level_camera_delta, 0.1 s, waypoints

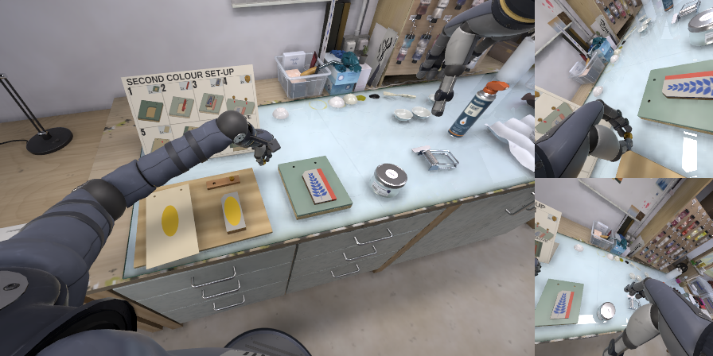R 272 197 354, 0 100 0, 26 0 97, 96, tips 15 -12 123, 21 106 124, 4 106 125, -13 107 122, -28 104 102. L -13 522 505, 1 100 1, -51 1 -86, 7, tips 14 -35 124, 24 -58 125, 6 -58 125, -10 -42 56, -22 -42 51. Base. Camera 619, 0 77 64, 100 0 0

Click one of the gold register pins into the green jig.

R500500500500500500500 L527502507499500501493t502486495i499507498m500506497r500500500l500500500 B500500500
